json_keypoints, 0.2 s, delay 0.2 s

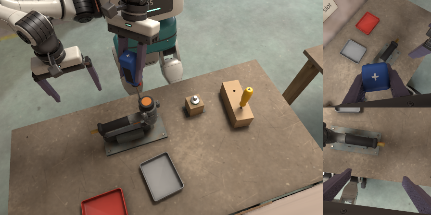R 396 -316 268, 0 0 -100, 0 -100 0, 128. L 455 -134 349, 29 -29 -91, -71 -71 0, 42. Camera 884 -142 854, -50 10 -86, 30 95 -6
{"right": {"points": [396.3, -316.3, 388.5, 396.4, -242.3, 268.5, 396.4, -390.3, 268.5]}, "left": {"points": [420.5, -99.5, 458.5, 433.2, -155.7, 348.9, 476.8, -111.9, 348.9]}}

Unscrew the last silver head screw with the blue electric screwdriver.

{"right": {"points": [397.5, -316.7, 387.8, 397.5, -242.7, 267.8, 397.4, -390.7, 267.8]}, "left": {"points": [421.9, -100.2, 456.6, 438.0, -152.8, 346.8, 474.6, -116.1, 346.9]}}
